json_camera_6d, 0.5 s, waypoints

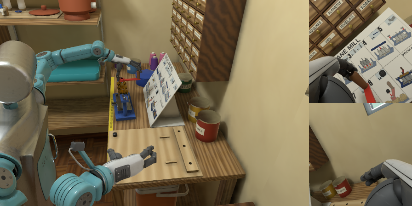R -67 137 655, -4 -15 99, 100 -2 4, 96, tips 15 -12 123, 21 106 124, 4 106 125. L -143 -155 1297, 27 80 54, -95 33 -2, 96, tips 15 17 120, 22 -117 117, 3 -111 120. Base. Camera 1616, 3 -84 -54
{"right": {"position": [-0.067, 0.137, 0.655], "rotation": [-0.013, -0.988, -0.155, 0.999, -0.019, 0.038], "gripper": 0.096, "thumb": [0.015, -0.012, 0.123], "index": [0.021, 0.106, 0.124], "middle": [0.004, 0.106, 0.125]}, "left": {"position": [-0.143, -0.155, 1.297], "rotation": [0.190, 0.501, -0.844, -0.945, 0.325, -0.019], "gripper": 0.096, "thumb": [0.015, 0.017, 0.120], "index": [0.022, -0.117, 0.117], "middle": [0.003, -0.111, 0.120]}, "base": [0.000, 0.000, 0.000]}

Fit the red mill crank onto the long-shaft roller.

{"right": {"position": [-0.067, 0.138, 0.655], "rotation": [-0.013, -0.988, -0.155, 0.999, -0.019, 0.038], "gripper": 0.096, "thumb": [0.015, -0.012, 0.123], "index": [0.021, 0.106, 0.124], "middle": [0.004, 0.106, 0.125]}, "left": {"position": [-0.144, -0.137, 1.308], "rotation": [0.189, 0.501, -0.844, -0.945, 0.326, -0.018], "gripper": 0.096, "thumb": [0.015, -0.006, 0.125], "index": [0.017, -0.102, 0.122], "middle": [0.007, -0.106, 0.121]}, "base": [0.000, 0.000, 0.000]}
